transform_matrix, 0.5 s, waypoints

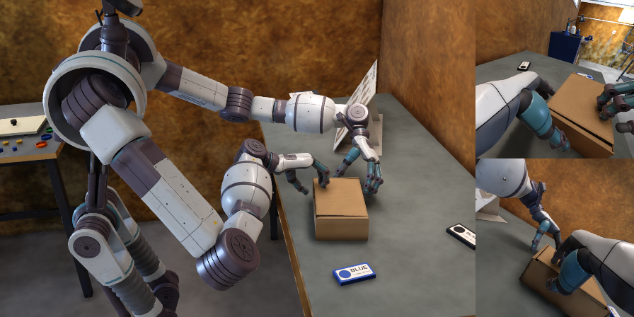R 603 40 96, 44 4 -90, 90 0 44, 39, tips 21 28 154, 30 87 154, 6 89 154. L 743 69 72, -54 -38 -75, -57 82 0, 110, tips 21 7 153, 30 -123 154, 5 -123 154. Base. Camera 317 -1325 946, 3 88 -47, 99 -7 -7
right matrix: -0.018 0.896 0.444 0.603 0.999 0.003 0.035 0.040 0.030 0.444 -0.895 0.096; gripper: 0.039; thumb: 0.021 0.028 0.154; index: 0.030 0.087 0.154; middle: 0.006 0.089 0.154
left matrix: -0.620 -0.570 -0.539 0.743 -0.428 0.822 -0.377 0.069 0.658 -0.003 -0.753 0.072; gripper: 0.110; thumb: 0.021 0.007 0.153; index: 0.030 -0.123 0.154; middle: 0.005 -0.123 0.154
base: 0.000 0.000 0.000

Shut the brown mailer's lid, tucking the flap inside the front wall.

right matrix: -0.023 0.905 0.424 0.602 0.999 0.008 0.036 0.040 0.029 0.424 -0.905 0.093; gripper: 0.038; thumb: 0.021 0.029 0.153; index: 0.029 0.087 0.155; middle: 0.006 0.085 0.154
left matrix: -0.620 -0.570 -0.539 0.743 -0.428 0.822 -0.377 0.069 0.658 -0.003 -0.753 0.071; gripper: 0.109; thumb: 0.021 0.006 0.153; index: 0.029 -0.123 0.154
